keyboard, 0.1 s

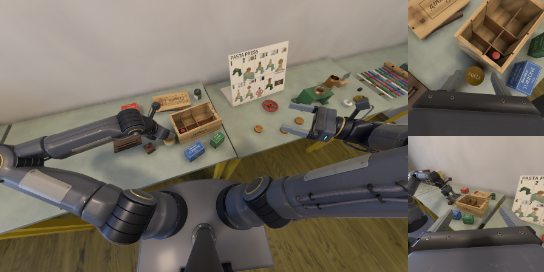R 299 375 301, -84 21 49, 52 6 85, 110. L -181 553 344, 22 90 38, 87 0 -50, 71. Base. Camera 650, 0 86 51, 100 0 0

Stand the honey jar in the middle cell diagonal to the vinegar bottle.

L> a1 f3
